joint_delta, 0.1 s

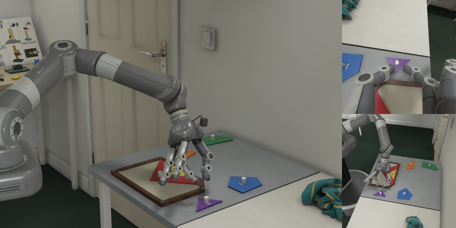R joints -52 71 -82 106 35 55 106, 617 -175 86, 10 -59 -80, -95 -31 11, 21, tips 0 -23 176, 30 119 162, 0 21 178, -30 121 160. Torso joints 652. Camera -61 -1603 812, 36 88 -32, 93 -38 0

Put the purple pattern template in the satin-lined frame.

R539516504465490528519499t500500500i500503497m500500500r500504496
